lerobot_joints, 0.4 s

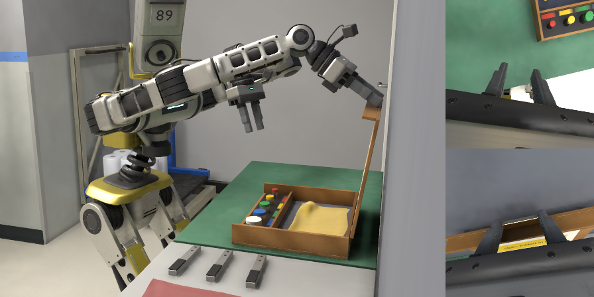R joints 110 9 -86 42 -100 57 -158, 724 -61 316, 79 22 -57, 27 -96 0, 60. L joints 115 34 -81 127 -79 94 -94, 338 76 183, 33 -5 -94, -16 -99 0, 40. Torso joints 330. Base. Camera 1062 -1150 485, -54 80 -25, 83 56 0
{"right_j1.pos": 110.3, "right_j2.pos": 8.8, "right_j3.pos": -86.2, "right_j4.pos": 42.0, "right_j5.pos": -100.2, "right_j6.pos": 57.5, "right_j7.pos": -157.8, "right_grip.pos": 54, "left_j1.pos": 114.6, "left_j2.pos": 34.2, "left_j3.pos": -80.7, "left_j4.pos": 127.3, "left_j5.pos": -79.5, "left_j6.pos": 94.0, "left_j7.pos": -94.4, "left_grip.pos": 36, "t1.pos": 329.7, "forward.pos": 0.0, "left.pos": 0.0, "turn_left.pos": 0.0}

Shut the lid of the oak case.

{"right_j1.pos": 111.9, "right_j2.pos": 15.5, "right_j3.pos": -87.0, "right_j4.pos": 54.7, "right_j5.pos": -101.0, "right_j6.pos": 61.1, "right_j7.pos": -151.5, "right_grip.pos": 45, "left_j1.pos": 114.6, "left_j2.pos": 34.2, "left_j3.pos": -80.7, "left_j4.pos": 127.3, "left_j5.pos": -79.5, "left_j6.pos": 94.0, "left_j7.pos": -94.3, "left_grip.pos": 36, "t1.pos": 329.7, "forward.pos": 0.0, "left.pos": 0.0, "turn_left.pos": 0.0}
